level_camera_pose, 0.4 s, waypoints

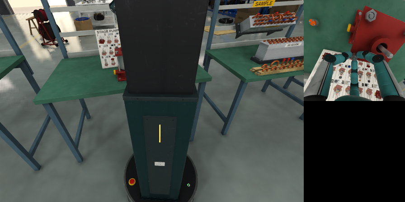R -162 339 1093, -3 100 2, -100 -3 1, 17, tips 0 -16 153, 14 8 152, -16 9 153. Base. Camera 1328, -2 62 79, 100 3 0
R459585523497600502400497501017t500500500i500500500m500500500 B500500500

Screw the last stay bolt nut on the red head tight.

R459585524496600500421497439029t500493499i505503500m496502500
